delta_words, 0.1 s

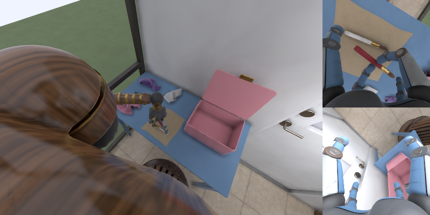R 771 396 85, 0 100 0, -82 0 58, 195, tips 0 -110 179, 109 0 179, 0 109 179, -109 0 179. L -28 830 399, 0 100 -1, -84 -1 -55, 13, tips 0 16 162, 121 0 174, 0 -17 163, -121 0 174. Base. Head 35 58. Camera 1685, 0 85 53, 100 0 0

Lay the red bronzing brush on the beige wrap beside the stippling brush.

R right 0 L right 13 down 2 near 16 ccw 8 close 13t500497498i500500500m500504497r499500500 B500500500 E499500
